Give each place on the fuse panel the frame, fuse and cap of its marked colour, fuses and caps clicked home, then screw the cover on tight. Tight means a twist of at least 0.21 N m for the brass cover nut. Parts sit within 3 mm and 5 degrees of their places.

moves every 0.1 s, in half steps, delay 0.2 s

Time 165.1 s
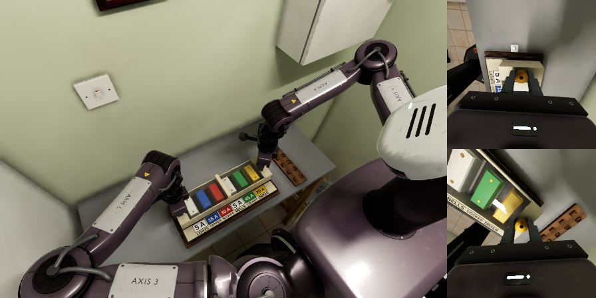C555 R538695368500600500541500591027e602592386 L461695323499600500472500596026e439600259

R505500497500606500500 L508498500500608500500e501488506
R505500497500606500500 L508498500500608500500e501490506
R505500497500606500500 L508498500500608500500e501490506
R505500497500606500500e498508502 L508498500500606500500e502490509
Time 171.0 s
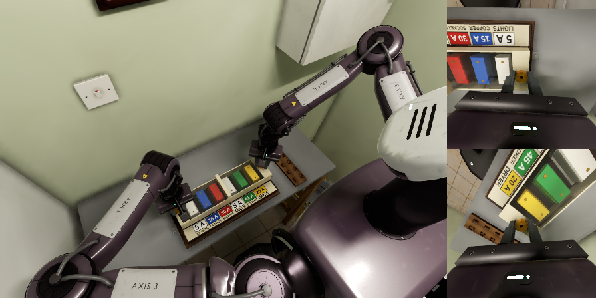C555 R538695368500600500411500545027e597581382 L462695323500600500403500476026e439604258

R504500499500606502500 L506498501502608500500
R504500499500606500500 L506498501502608500500
R504500499500606500500 L506498501500608500500e499492504
R504500499500606500500 L508498502500610500500
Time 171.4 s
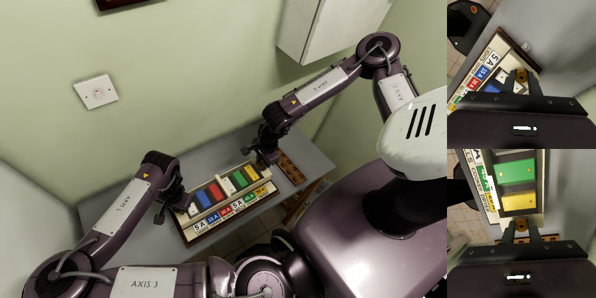C555 R538695368500600500472500596027e600586384 L461695323500600500416500554026e439603258

R504500499500608500500 L508498502500610500500
R504500499500608500500e505522505 L508498500500608500500e499490506
R504500499500606500500 L508498500500608498500e502488509
R504500499502606500500 L508498500500608498500e502492509
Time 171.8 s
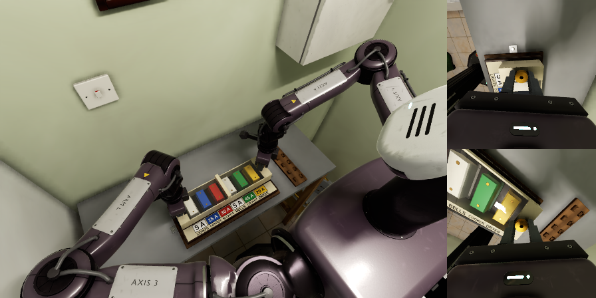C555 R538695368500600500551500586027e602592386 L461695323499600500482500598026e439601258

R504500499502606500500 L508498500500608500500e501494506
R505500497500606500500 L508498500500610500500e501494506
R505500497500606500500 L508498500500610500500e501492506
R505500497500606500500e496502499 L507498497500608500500e500492508
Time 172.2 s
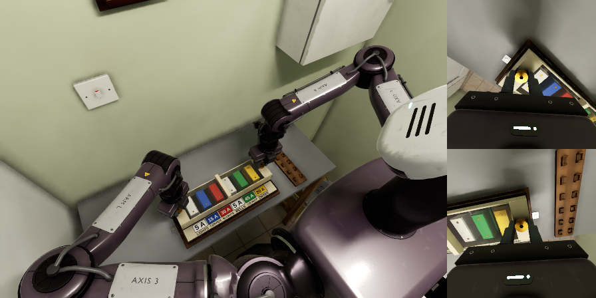C555 R538695368500600500598500522027e604597387 L461695324499600500559500580026e439600259

R503500497500606502500e494498499 L507498497498608500500
R503500497500606502500e496502499 L507498497498608500500
R502500498500606502500e496498499 L507498497500608500500
R502498498500606500500 L507496497500608500500
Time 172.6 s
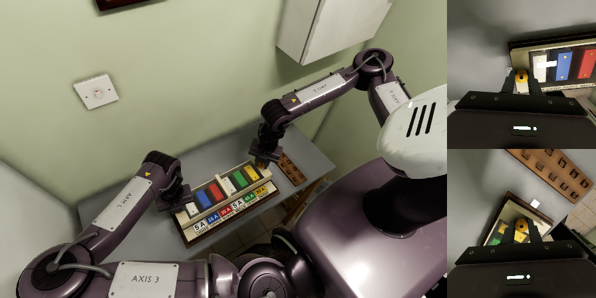C555 R538695368500600500583500444027e604597387 L461695324500600500599500511026e439598259

R502498498500608500500e496500499 L507496497500608500500
R502498498500608502500e498498500 L504496499500608500500
R502498498500606502500 L504496499500608500500
R502498498500606502500e498502500 L504496499500608500500
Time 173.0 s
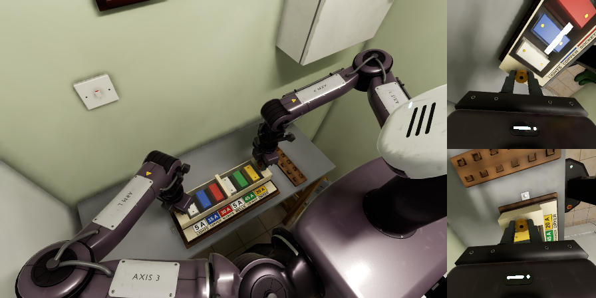C555 R539695368500600500516500401027e604597387 L462695324500600500576500435026e440596260

R502498498500606500500e496494499 L504496499500608500500
R502498498500600500510 L504496499500600500510
R502498498500562500509e502506502 L504496499500562500500
R502496500500512500500 L504494499500514500500
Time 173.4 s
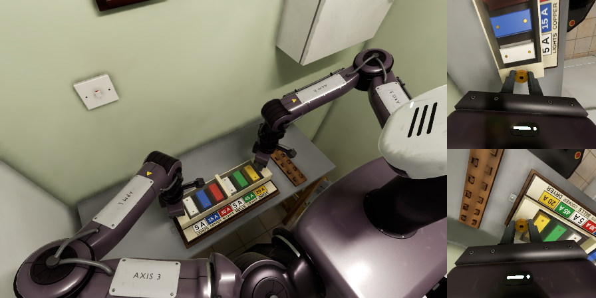C555 R539695368500600500439500420027e604598387 L462695323500600500505500400026e440595260

R502496500502458500500 L504494499500458500500
R504498499500414500500 L504494499500412500500e502504509
R504500499500396500500e495480497 L502498498500396500500
R502498498500394500500 L500498500500394500500
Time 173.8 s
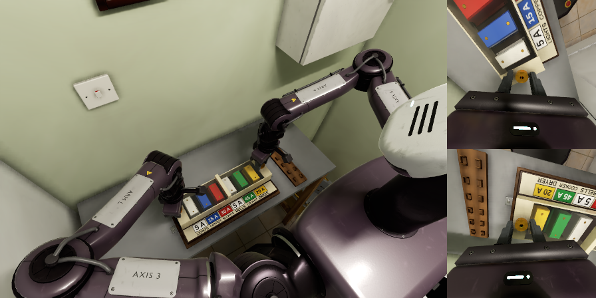C555 R538695368500600501444500417036e603597387 L462695323500600500511500401036e440594260

R502498498500394500500e489476494 L500500498500394500500
R502500498500394500500 L502500498500394500500
R502498498500394500500 L502498498500394500500
R502498498500394500500e487476493 L502498498500392500500e499504504
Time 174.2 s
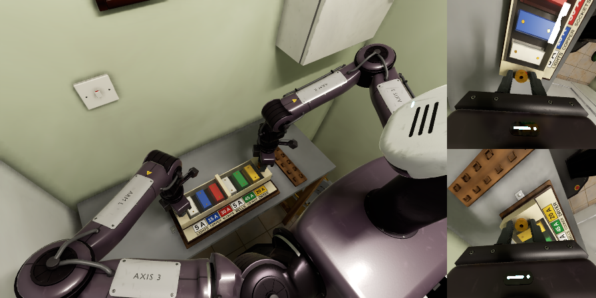C555 R538695368500600500522500403036e602591386 L462695324500600500580500440036e439597259

R502500498500394500500 L504500499500392500500
R502500500500394500500e488474491 L502498498500394500500
R502498500500394500500 L502498498500394500500
R504498499500394500500 L502498498500394500500e501504506
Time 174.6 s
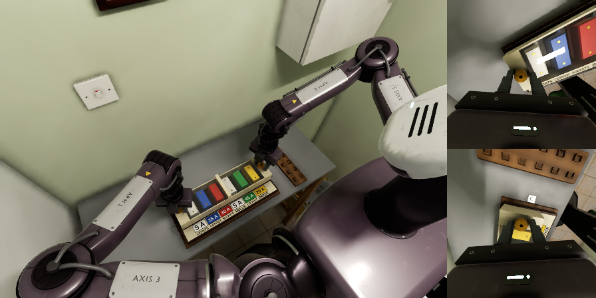C555 R538695368500600500586500449036e599586384 L462695324500600500598500517036e439599259

R504498499500394500500 L502498498500394500500
R502498498500392500500e484476488 L502498498500394500500
R502498498500392500500e490484492 L502498498500394500500
R502500498500394500500 L502498500500394502500
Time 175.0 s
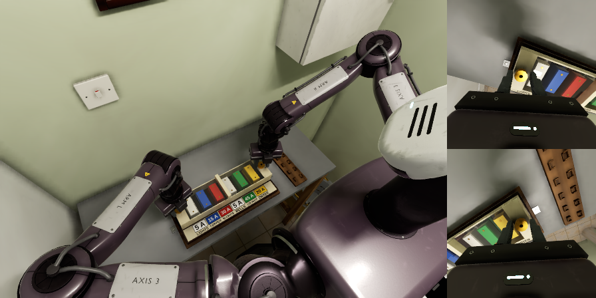C555 R538695368500600500596500528036e597580382 L462695323500600500555500584036e439600258

R502500498500394500500e500502502 L504498499500392500500
R504498501500394500500 L504498499500392500500
R504500501500394500500e502504502 L504498499500394500500
R502500498500394500500e502506502 L502498498500394500500e501502506
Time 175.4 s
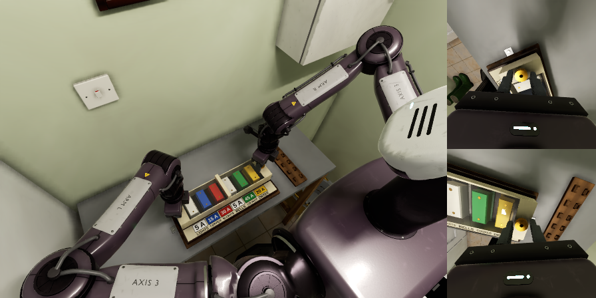C555 R538695368500600500545500589036e596579381 L462695323500600500476500597036e439602258

R502498498500394500500 L502498498500394500500
R502498498500394500500e498500500 L502498500500394500500
R502498498498394500500 L502500498500394500500
R502500500498394500500e501508504 L502500498500394500500
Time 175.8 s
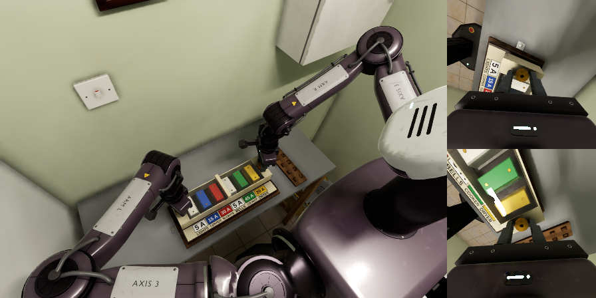C555 R539695368500600501465499594036e596579381 L462695324500600500413500549036e439603257

R502498500500394500500 L502498500500394500500
R504500499500394500500e500504502 L504498499500394500500e501502506
R502500498500392500500 L504498499500394500500
R502498498500402500482 L502498498500402500481
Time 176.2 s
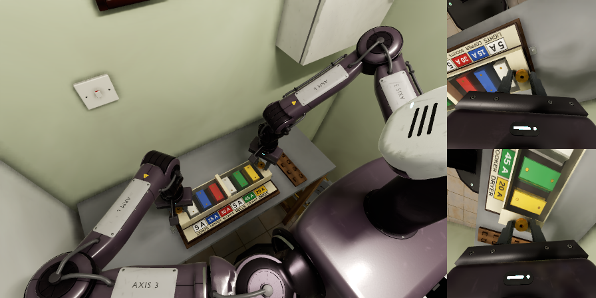C555 R538695368500600500408500539036e596579381 L462695324500600500405500470036e439604257

R502498498500440500500 L502498498500438500500
R502500498500478500500 L502500498
hold
hold
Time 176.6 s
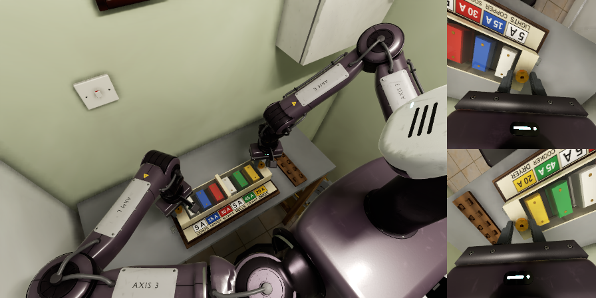C555 R538695368500600500402500482036e595577380 L462695323500600500436500423034e439606257

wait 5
R504500501
hold
hold
R504500501500546502500 L504500501500544500500
R504500501500592502500 L504500501500590500500e501494506
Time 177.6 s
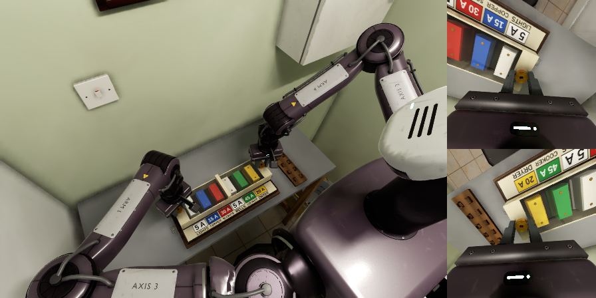C555 R538695368500600500402500482027e595577380 L462695323500600500436500423026e439606257

R504500501500606500500 L504500501500606500500
R504500501500606500500 L504498501500608500500
R504500501500608500500 L506498501500610500500e499490504
R506500501500606500500 L506498501500608500500
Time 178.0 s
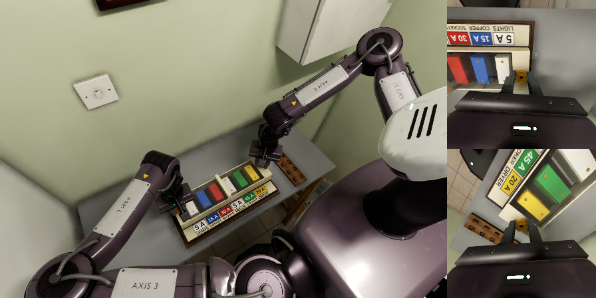C555 R538695368500600500411500545027e598583383 L462695323500600500403500475026e439605257

R506500501500606500500 L506498501500608500500
R506500501500606500500e507522508 L506498501500608500500e501492506
R506500501500606500500 L508498502500608500500
R506500501502606500500 L508498502500608500500
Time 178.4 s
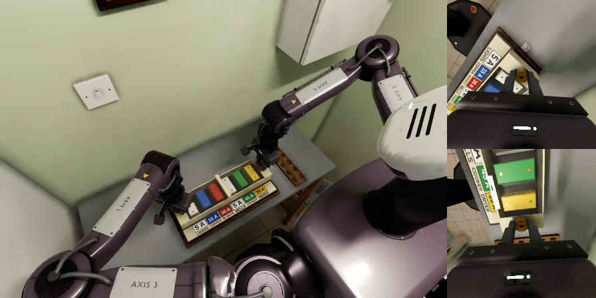C555 R538695368500600500472500596027e601588385 L461695323500600500416500554026e439603258

R506500501502608500500 L508498502500610498500
R506500499500608500500e503522505 L508498502500610498500e503490507
R506500499500606500500 L508498500500608500500e501488506
R506500499500606500500 L508498500500608500500e501492506
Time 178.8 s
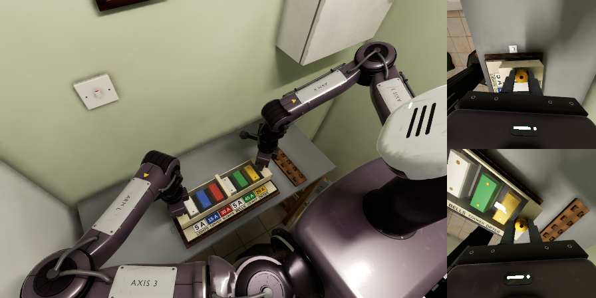C555 R538695368500600500551500586027e603593386 L461695323500600500482500598026e439601258

R506500499500608500500 L508498500500610500500e501492506
R504498499500606500500 L508498500500610500500e501494506
R504498499500606500500e496500499 L508498500498608500500e499492506
R504498499500606500500 L507498497498608500500e502492511
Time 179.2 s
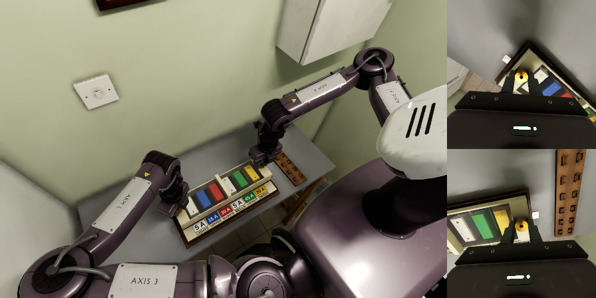C555 R538695368500600500598500522027e604598387 L461695324499600500559500580026e439600259

R504498499500606500500e494498499 L507498497500610500500
R504498499500608500500e494496499 L507498497500610500500
R504498499500606500500 L507498497500608500500
R504498499500606500500e494500499 L507498497500608500500
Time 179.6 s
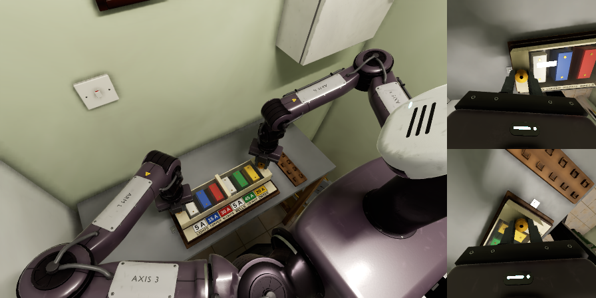C555 R538695368500600500583500444027e604597387 L461695324500600500599500511026e439598259

R504498499500608500500e492494498 L507498497498608500500
R504498501500606500500 L504498499500608500500
R504498501500606500500e494498499 L504498499500608500500e502486509
R504498501500606500500e496496499 L504498499500608500500
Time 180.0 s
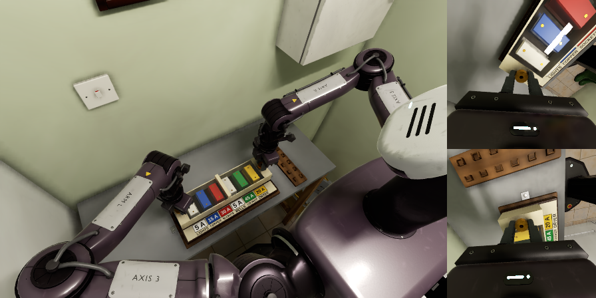C555 R539695368500600500515500401027e605598387 L462695324500600500576500435026e439596260

R504498501500606500500 L504498499500608500500
R504498501500600500510e502514502 L504498499500598500510
R504498501500562500509 L504496499500562500500
R504496501500514500500 L504496499500514500500
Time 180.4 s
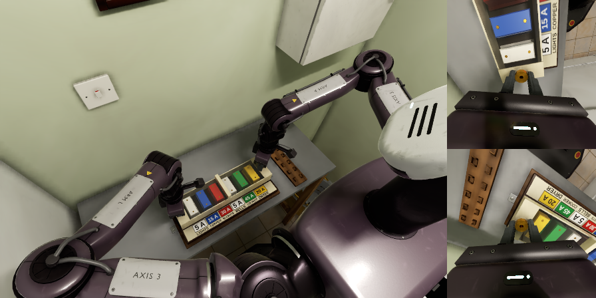C555 R539695368500600500440500420027e605599388 L462695323500600500505500400026e440594260

R504496501500458500500 L504496499500458502500
R504496501500412500500 L502496498500414502500
R502498498500396500500e491480496 L502498498500396500500
R500498498500394500500 L500500500500392498500e498508498
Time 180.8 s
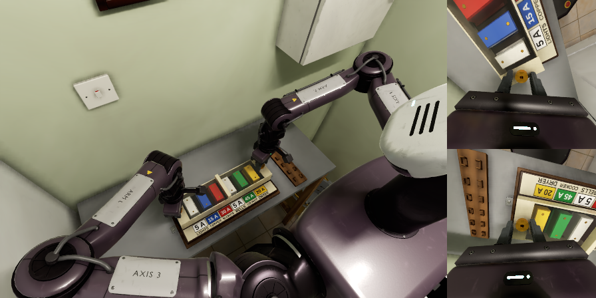C555 R539695368500600500444500417036e605598387 L462695324500600500511500401036e440594260

R500498498500394500500 L500498498500394500500
R502500498500394500500e491478496 L502498498500394500500
R502500498500394500500 L504500499500394500500
R502498498500392500500e487476493 L502498498500394500500
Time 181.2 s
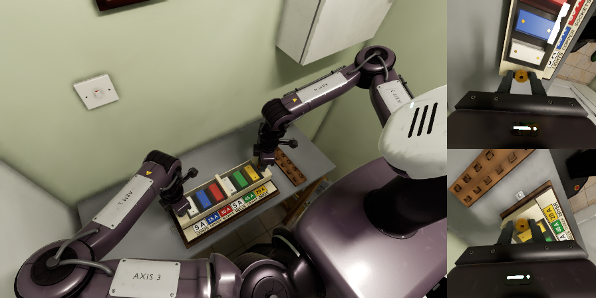C555 R539695368500600500522500402036e603593386 L462695323500600500580500440036e439596259

R502498498500394500500 L502498498500394500500
R502498498500394500500 L502498498500394502500e499504504
R502500498500394500500e488474491 L502498500500394502500
R504500501500394500500 L504498501500394500500
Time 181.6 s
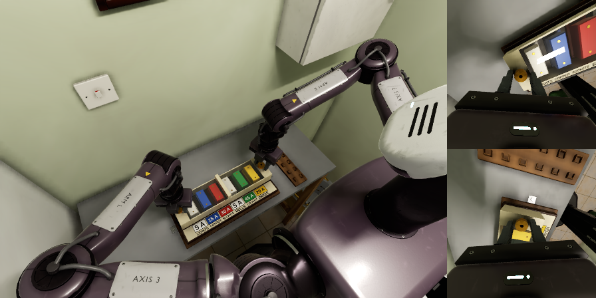C555 R539695368500600500586500449036e600588385 L462695323500600500599500517036e439599259

R504498501500394500500 L504498499500394500500
R502498498500394502500e488474489 L502498498500392500500
R502498498500394502500 L502498498500392500500
R502498498500394500500 L502498498500394500500e501502506
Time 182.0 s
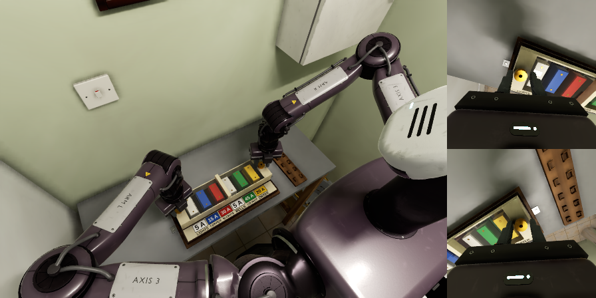C555 R539695368500600500596500529036e598582383 L462695323500600500555500584036e439600258

R502500498500394500500e495496497 L502498498500394502500
R502500498500394500500 L502498500500394502500
R504500499500394500500e502506502 L504498501500394500500
R502498500500394500500 L502498498500394500500
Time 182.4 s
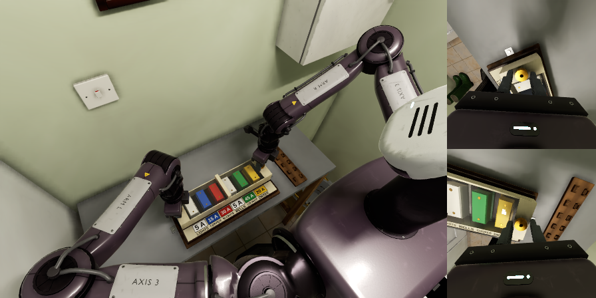C555 R539695368500600500545500589036e596579381 L462695323500600500476500597036e439602258

R502498498500394500500e500504502 L502498498500394500500e497504503
R502498498500394500500e500502502 L502498498500394500500
R504500499500394500500e502506502 L502500498500394500500
R504500501500394500500 L502500498500394500500
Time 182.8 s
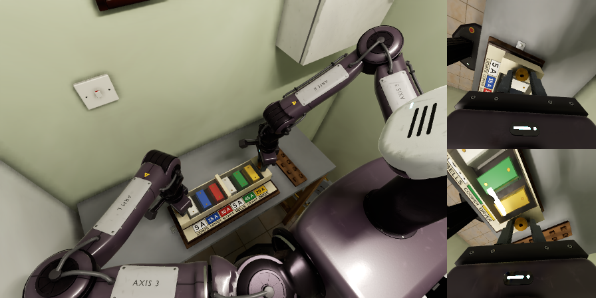C555 R538695368500600500466500594036e596579381 L462695324500600500413500549036e439603258

R502498498500394500500e500504502 L502498500500394500500
R500498498500392500500 L502498498500394500500
R502500500500392500500 L504498499500394500500
R502498500500402500482 L504498499500402500481e501500506
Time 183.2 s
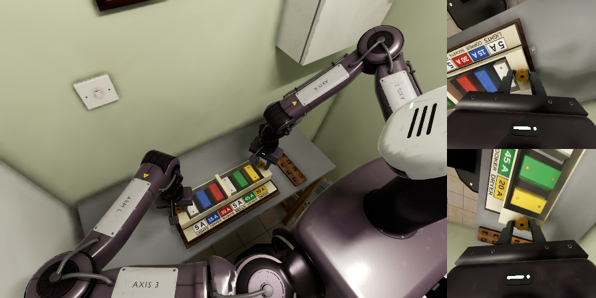C555 R539695368500600500408500539036e596579381 L462695323500600500405500470036e439605257

R504498499500440500500 L502498498500438500500
R504502499500480500500 L502500498
hold
L502498500500500502500
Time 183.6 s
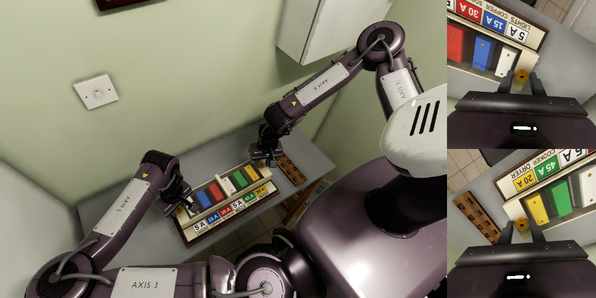C555 R539695368500600500402500482036e594575379 L462695323500600500436500423036e439605257

L504498501
hold
hold
hold
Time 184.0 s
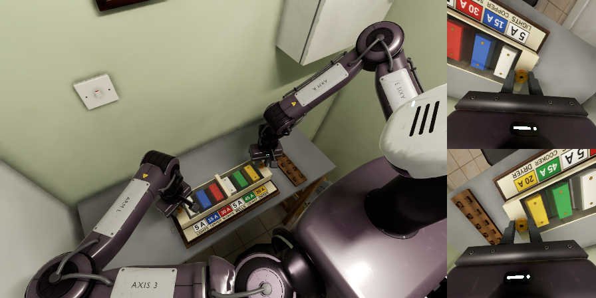C555 R538695368500600500402500482027e594575379 L462695323500600500437500423026e439605257

R504498499500546500500 L504498501500546500500
R504498499500590500500 L504498501500592500500
R504498499500604500500 L504498501502606500500
R504498499500606500500 L504498501502608500500e503490507
R504498499500606500500 L506498501500608500500
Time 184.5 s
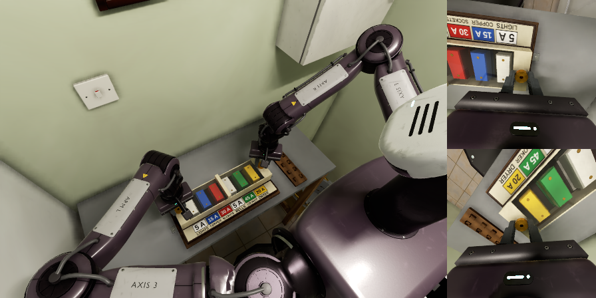C555 R538695368500600501406500535027e596580382 L462695323500600500406500466026e439605257

R504498499500606502500 L506498501500608500500
R504498499500608502500e508522508 L506498501500608500500
R504498501500606500500 L506498501500608500500
R504498501500606500500 L508498502500608500500e500490508
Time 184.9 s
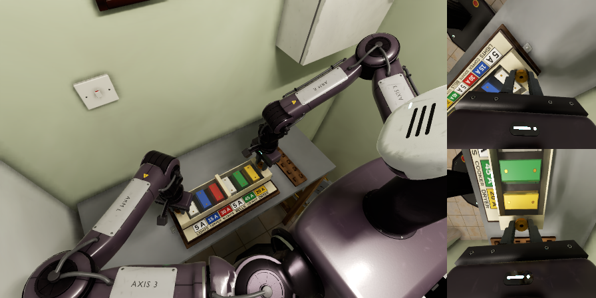C555 R538695368500600500462500593027e600586384 L461695323500600500411500545026e439603258

R504498501500606500500 L508498502500608498500e501488506
R504498501500606500500 L508498502500608498500e501490506
R504498501500608500500 L508498502500610500500
R504498501502606500500 L508498500500610500500
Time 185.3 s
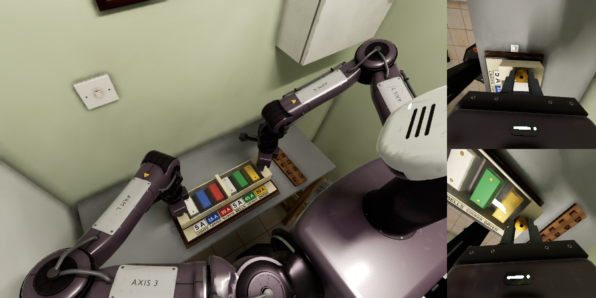C555 R538695368500600500541500591027e602591386 L461695323500600500472500596026e439601258

R504498501502606500500 L508498500500608498500
R504498501502606500500e502520502 L508498500500608498500
R504498501502606500500 L508498500500608500500e502486509
R504498501502606500500e502504502 L509498498500608500500
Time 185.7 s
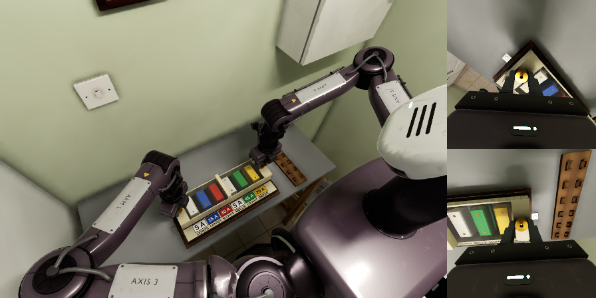C555 R538695368500600500595500532027e604596387 L461695324500600500551500586026e439601258

R504498501500608500500e494494499 L509498498500610500500
R504498501500608500500 L507498497498610500500
R504498501502606500500e500498502 L507498497498608500500
R506498501502606500500e494492499 L507496497500608500500
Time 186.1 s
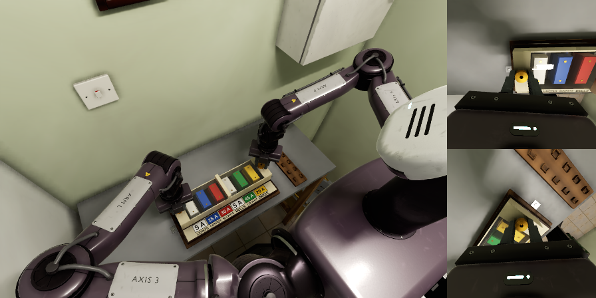C555 R538695368500600500588500452027e604598387 L461695324500600500598500521026e439598259

R506498501500606500500 L507496497500608500500
R502498498500606500500e494500499 L505496497500608500500
R500498498500608500500e492496498 L505496497500608500500
R500498500502608502500e496500499 L504496499500610500500
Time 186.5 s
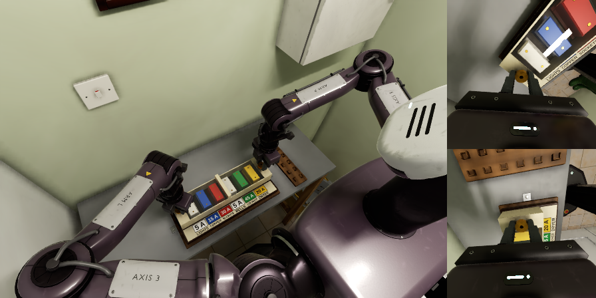C555 R539695368500600500527500404027e604597387 L462695324500600500583500444026e439597259

R500498500502608502500e498496500 L504496499500610500500
R502498500500608500500 L504498499500608500500
R502498500500600500500e502514502 L504498499500600502500
R502498502502564500500 L502498498500562502500
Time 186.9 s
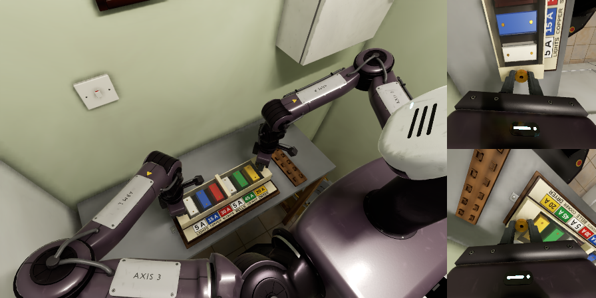C555 R539695368500600500448500415028e604598387 L462695323500600501515501401027e440595260

L502498500500524500500
R504498501500504500500
hold
R504498501500500500517 L502498500500500500517
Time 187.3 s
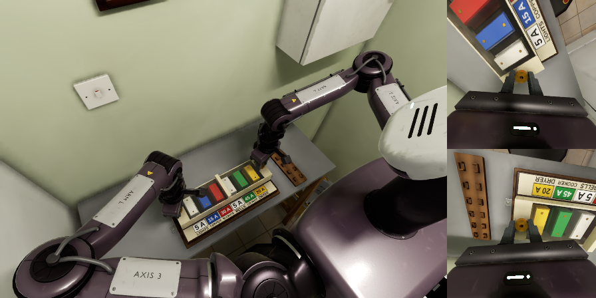C555 R538695368500600500426500433027e604599387 L462695323500600500487500401026e440594260

hold
hold
hold
hold
R502500498
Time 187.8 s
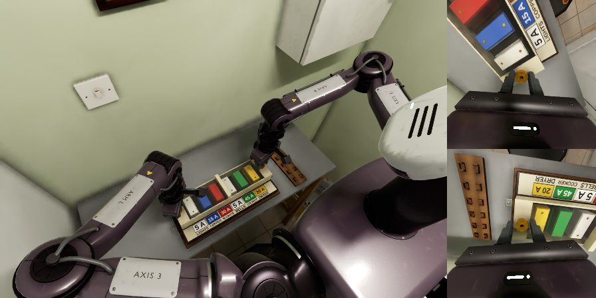C555 R539695368500600500426500433044e604599387 L462695324500600500487500401043e440594260

R503498497 L503496497
R503486497 L503486497
R502468498 L502472498
R502446498e502450492 L502452498
R502428498e505436489 L504434499
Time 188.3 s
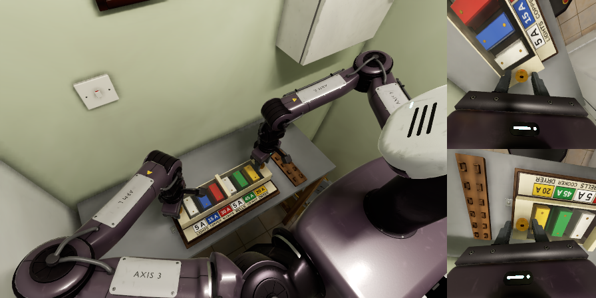C555 R539693368500600500426500433044e605597387 L462693323500600500487500401043e440593259

R502418498e508430483 L504426499
R505422497e508436481 L502424498
R504440499e509460488 L502428498
R502462500e505472489 L502438498e509466498
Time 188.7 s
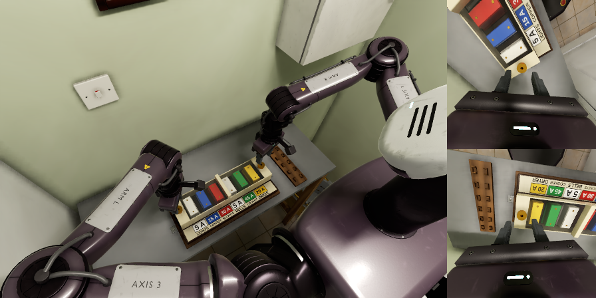C555 R539677368500600500426500433044e607582384 L462679323500600501487501401043e441589255

R502482500e500482492 L502456500e510466502
Re498494498 L502472500e507476504
L502488498
hold
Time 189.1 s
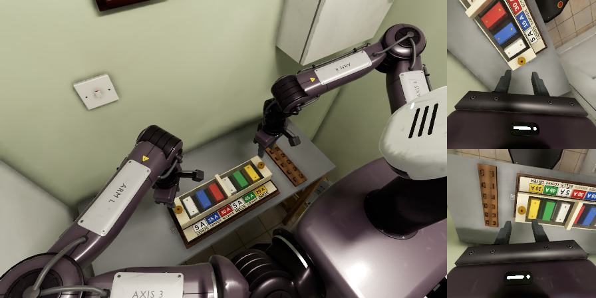C555 R539670368500600500426500433044e608578382 L462667324500600500487500401043e443583254

hold
hold
hold
hold
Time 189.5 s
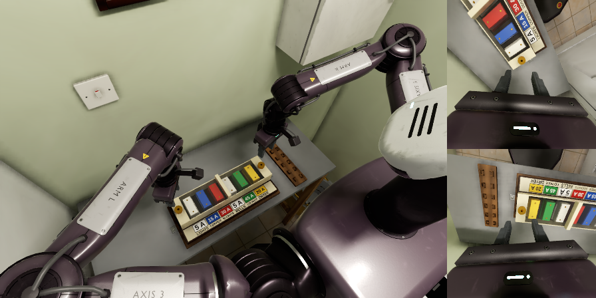C555 R539670368500600500426500433044e608578382 L462666323500600500487500401043e443582254

hold
hold
hold
hold
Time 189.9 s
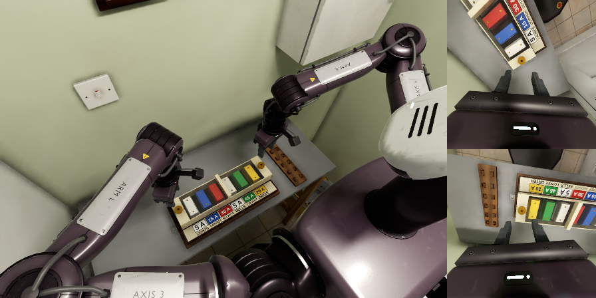C555 R539670368500600500426500433044e608578382 L462666323500600500487500401043e443582254

hold
hold
hold
hold
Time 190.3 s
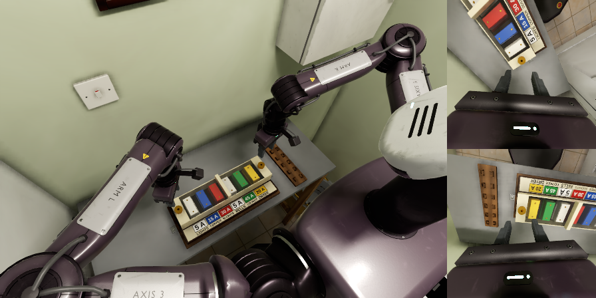C555 R539670368500600500426500433044e608578382 L462666323500600500487500401043e443582254

done
